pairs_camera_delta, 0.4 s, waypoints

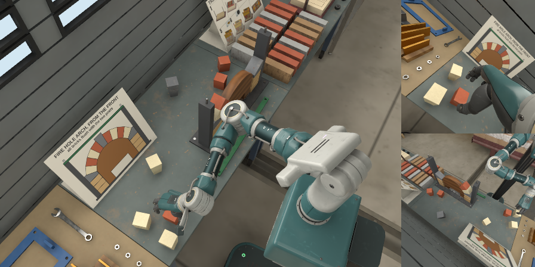R -112 291 1221, -3 55 83, -91 -36 20, 70, tips 16 4 125, 24 89 125, 6 89 126, -10 40 66, -21 39 60. Base. Camera 1369, 1 -51 -86

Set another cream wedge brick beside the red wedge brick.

position x=-8 y=+85 z=+24 rotation rx=-3.5 ry=-1.2 rz=+0.7 grip=-1 thumb thumb_x=+0 thumb_y=-1 thumb_z=+0 index index_x=+0 index_y=+1 index_z=+0 middle middle_x=+0 middle_y=+0 middle_z=+0 little little_x=+0 little_y=+0 little_z=+0 | base forward=+0 left=+0 turn_left=+0.0
